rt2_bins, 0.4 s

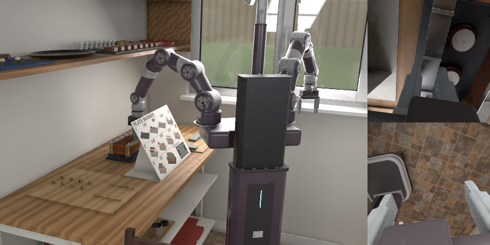R 303 -451 235, 0 0 -100, 0 -100 0, 94. L 317 505 99, 0 1 -100, 52 85 1, 21. Base. Camera -1656 614 717, 95 -17 -26, -17 -98 2

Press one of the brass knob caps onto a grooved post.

0 128 128 128 128 128 128 0 128 128 127 129 128 128 168 128 128 128
